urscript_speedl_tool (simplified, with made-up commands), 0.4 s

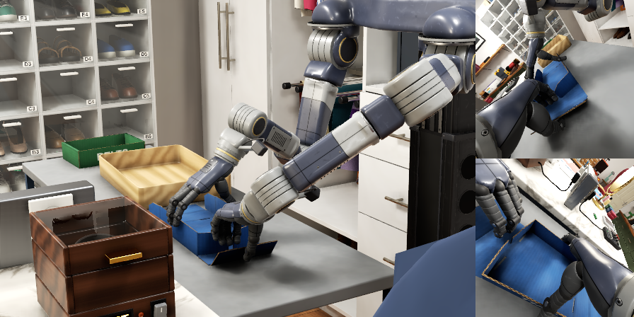R -76 570 1651, 1 100 0, -88 1 -47, 96, tips 13 -37 106, 21 127 108, 4 129 109, -13 126 109, -29 120 89. L -6 577 1505, -13 96 26, 43 29 -85, 42, tips 15 -19 124, 21 -76 125, 4 -76 125, -13 -77 122, -27 -79 109. Base. Camera 1466, -1 25 97, 100 2 0

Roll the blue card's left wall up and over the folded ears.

right: speedl(in_tool([0.000, 0.000, 0.000, 0.00, 0.00, 0.00]), a=5)
right: rq_move(0)
right: set_thumb([0.000, 0.000, 0.000])
right: set_index([0.000, 0.000, 0.000])
right: set_middle([0.000, 0.000, 0.000])
right: set_ring([0.000, 0.000, 0.000])
right: set_little([0.000, 0.000, 0.000])
left: speedl(in_tool([-0.001, -0.052, 0.009, -0.21, 0.01, 0.00]), a=5)
left: rq_move(139)
left: set_thumb([0.000, 0.003, 0.000])
left: set_index([0.000, 0.000, 0.000])
left: set_middle([0.000, 0.000, 0.000])
left: set_ring([0.000, 0.000, 0.000])
left: set_little([0.000, 0.000, 0.000])
set_base([0.000, 0.000, 0.000])
